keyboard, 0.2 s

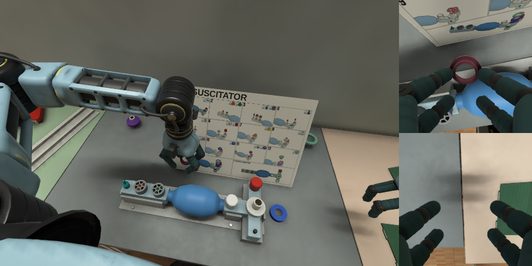R 434 453 149, 0 100 0, 98 0 -19, 54, tips 19 -35 131, 19 35 131, -19 34 131, -19 -35 131. L -44 458 276, -1 100 1, 92 1 -38, 26, tips 18 21 131, 19 -21 131, -19 -21 131, -19 21 131. Base. Camera 585, 0 77 64, 100 0 0

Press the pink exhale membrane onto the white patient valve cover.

L> d37 r7 s26 e1 x1 index 0 1 0
